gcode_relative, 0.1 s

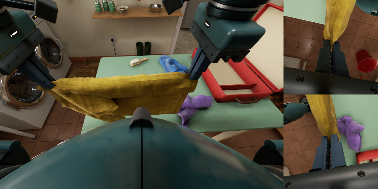R 294 -127 317, 1 1 -100, 100 6 1, 4. L 269 220 312, 0 1 -100, -100 -6 0, 4. Base. Head 0 54. Camera 102 0 496, 58 0 -81, 0 -100 0

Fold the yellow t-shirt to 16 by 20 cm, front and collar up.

T1 G91 G1 X-3.7 Y0.1 Z4.8 A0.0 B0.0 C0.0 S3.9
T2 G91 G1 X-3.6 Y0.1 Z4.5 A0.0 B0.0 C0.0 S3.5
